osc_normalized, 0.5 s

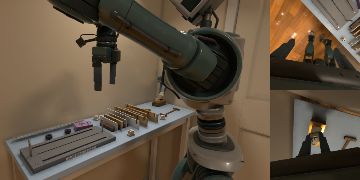R 225 -699 104, 14 0 -99, -99 5 -14, 23. L 340 137 300, 0 0 -100, 0 -100 0, 110. Base. Camera 97 696 414, 24 -95 -21, -97 -25 4

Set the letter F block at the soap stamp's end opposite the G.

[0.001, -0.001, -0.018, 0.074, -0.026, -0.546, 1.00, 0.000, 0.000, 0.000, 0.000, 0.000, 0.000, -1.00, 0.000, 0.000, 0.000]
